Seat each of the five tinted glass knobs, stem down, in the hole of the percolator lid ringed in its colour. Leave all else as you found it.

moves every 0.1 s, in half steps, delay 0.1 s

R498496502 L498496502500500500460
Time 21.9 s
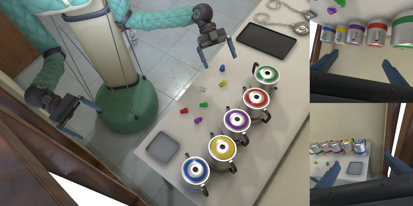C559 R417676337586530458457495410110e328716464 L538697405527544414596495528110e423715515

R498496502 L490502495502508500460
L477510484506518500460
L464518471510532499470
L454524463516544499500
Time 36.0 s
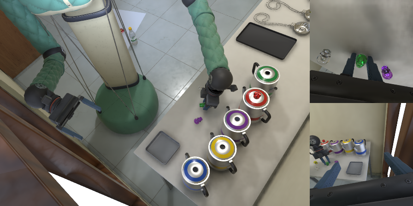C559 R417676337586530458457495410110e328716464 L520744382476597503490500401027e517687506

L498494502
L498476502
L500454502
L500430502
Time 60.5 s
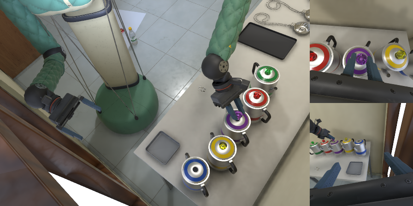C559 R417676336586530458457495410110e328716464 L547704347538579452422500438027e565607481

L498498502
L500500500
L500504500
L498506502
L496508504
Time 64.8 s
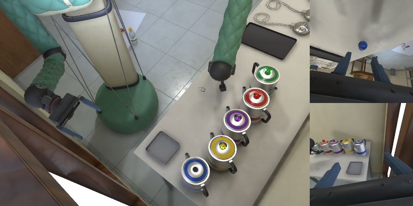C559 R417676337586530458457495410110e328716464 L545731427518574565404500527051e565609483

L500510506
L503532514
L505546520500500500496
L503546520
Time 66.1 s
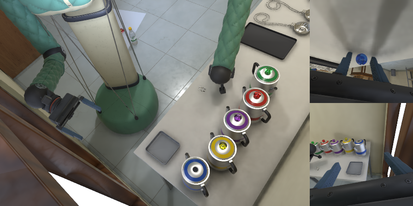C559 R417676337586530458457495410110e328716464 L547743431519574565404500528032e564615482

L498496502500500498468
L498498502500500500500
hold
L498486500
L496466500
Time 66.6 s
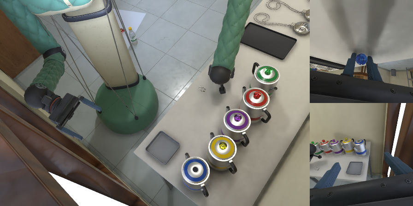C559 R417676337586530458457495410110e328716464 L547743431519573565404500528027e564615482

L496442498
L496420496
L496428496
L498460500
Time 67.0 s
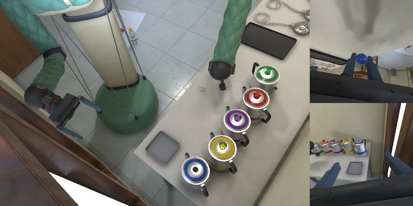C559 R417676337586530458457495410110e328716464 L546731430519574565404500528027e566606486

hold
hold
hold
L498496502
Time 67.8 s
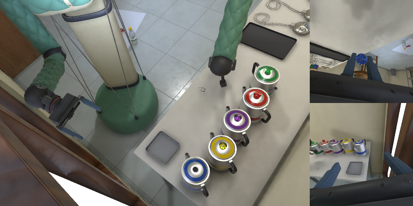C559 R417676336586530458457495410110e328716464 L546725429519576563404502527027e567602488

L475436432467492488500
L464440409461492489500
L459448391459490489500
L458456385461490491500
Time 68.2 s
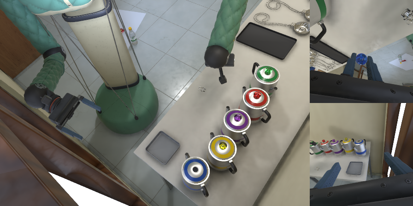C559 R417676337586530458457495410110e328716464 L541713414523587544403516520027e567598488

L454464381461490491500
L452468380458490493500e493534459
L452472378458490495500e491538455
L453472374460490497500e489542451
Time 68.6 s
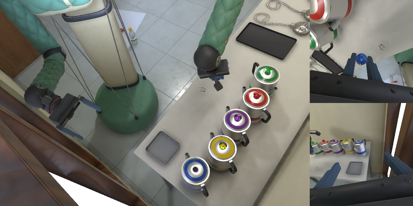C559 R417676336586530458457495410110e328716464 L532707388526595519403525506027e566604481

L451476374460490497500
L453478374460490499500
L453482374462490501500
L451484374462490501500
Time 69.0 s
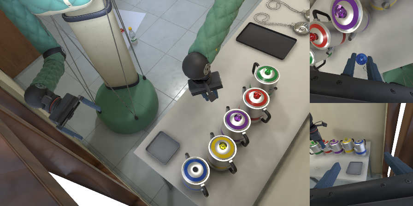C559 R417676336586530458457495410110e328716465 L524703365527596498404527493027e564611473

L451486374460490501500
L453486374460490503500
L453488374462492505500e466556436
L453492374461492507500e462556435
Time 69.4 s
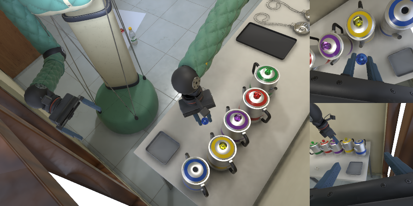C559 R417676336586530458457495410110e328716465 L513700335526592471405520478027e557625458

L454496377459490509500e460560441
L461502393463492509500e461558451
L468506408467494508500e463554457
L479510430474494506500e468544470
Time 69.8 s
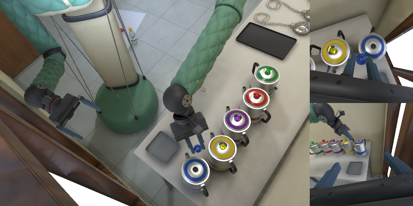C559 R417676336586530458457496410110e328717465 L505700310523583450405507468027e550636448

L487512453482496505500
L494514476490498503500
L497512490
hold
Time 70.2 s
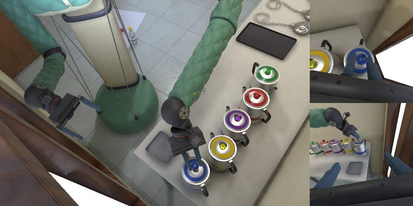C559 R417676336586530458457495410110e328716465 L503703301522578441406500465027e547640445

L498498500
hold
hold
L498498502
L498500502
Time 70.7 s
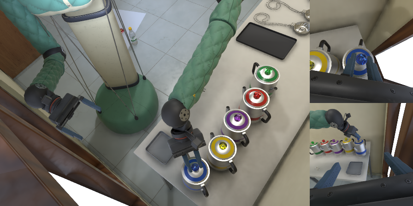C559 R417676336586530458457495410110e328716465 L503703300522578441406500465027e546641445

L498502502
L498504502
L498504502
L498506504
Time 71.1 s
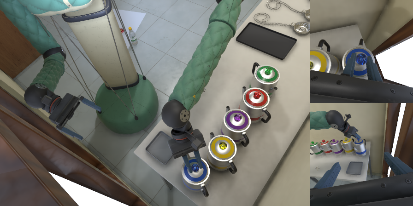C559 R417676336586530458457495410110e328716465 L503705300522578441406500465027e546641445

L498506504
L498506502
L498504502
L498506502
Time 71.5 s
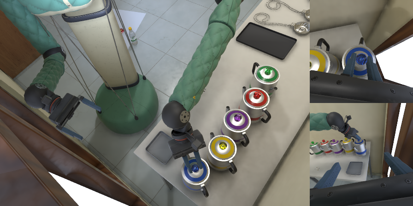C559 R417676337586530458457495410110e328716465 L503707300522578441406500465027e546642445

L498506502
L498506502
L498506502
hold
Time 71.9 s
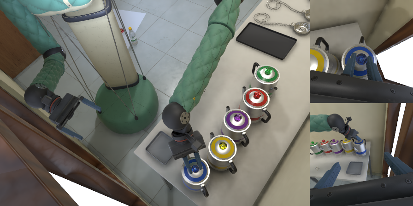C559 R417676336586530458457495410110e328716465 L503709300522578441406500465027e545643445

hold
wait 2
L498498502500500500512
hold
hold
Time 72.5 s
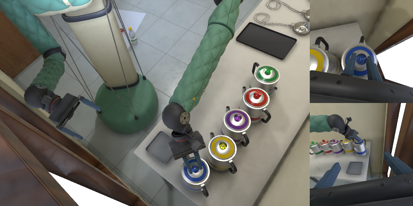C559 R417676336586530458457495410110e328716465 L503709300522578441406500465039e545643445

hold
L498492504500500500512
L495476514
L490458525
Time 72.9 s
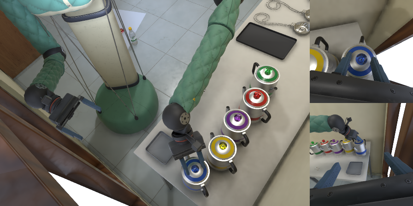C559 R417676336586530458457495410110e328716465 L503709301522578442406500465051e546643445

L483440543
L476432560e526466526
L471430578e532460536
L466434588e531462542
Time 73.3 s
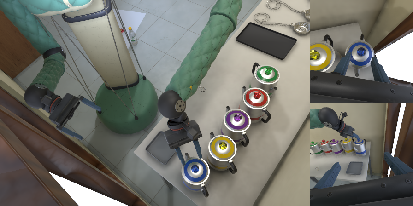C559 R417676337586530458457495410110e328716465 L500699309522578441406500465051e550638450

L466450588e525468540
L471464576
L478476559
L483484539
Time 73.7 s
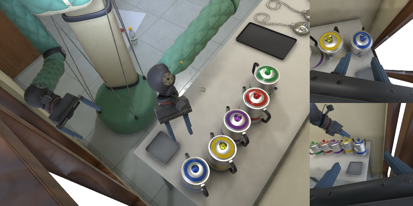C559 R417676337586530458457495410110e328716465 L493688327522578441406500465051e556629460

L491492519
L495496508
hold
hold
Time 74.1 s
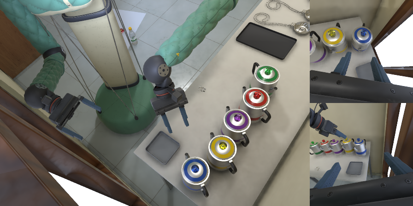C559 R417676336586530458457496410110e328716465 L492687331522578441406500465051e557628461

hold
hold
hold
hold
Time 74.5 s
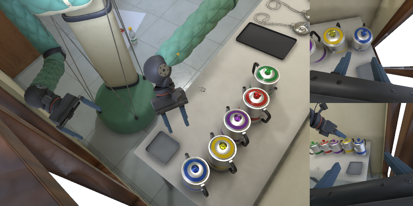C559 R417676337586530458457495410110e328716465 L492687331522578441406500465051e557628461

hold
hold
hold
hold
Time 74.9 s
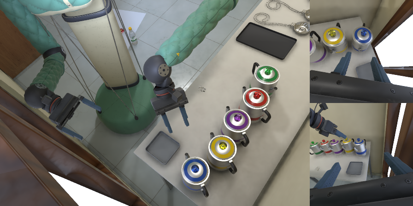C559 R417676337586530458457495410110e328716465 L492687331522578442406500465051e557628461

done
